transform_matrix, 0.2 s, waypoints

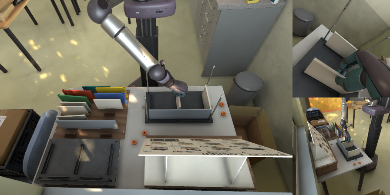R 494 193 134, 0 4 -100, 0 100 4, 3, tips 15 38 124, 24 56 126, 7 56 125, -10 42 56, -22 42 51. Base. Camera 1058 71 917, -57 -6 -82, -3 100 -6
matrix: -1.000 -0.001 0.003 0.494 0.000 0.999 0.037 0.193 -0.003 0.037 -0.999 0.134; gripper: 0.003; thumb: 0.015 0.038 0.124; index: 0.024 0.056 0.126; middle: 0.007 0.056 0.125; ring: -0.010 0.042 0.056; little: -0.022 0.042 0.051
base: 0.000 0.000 0.000

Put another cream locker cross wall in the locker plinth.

matrix: -1.000 -0.008 0.000 0.495 -0.008 0.999 0.044 0.193 0.000 0.044 -0.999 0.129; gripper: 0.000; thumb: 0.016 0.050 0.119; index: 0.023 0.050 0.123; middle: 0.006 0.050 0.122; ring: -0.011 0.042 0.056; little: -0.021 0.042 0.051
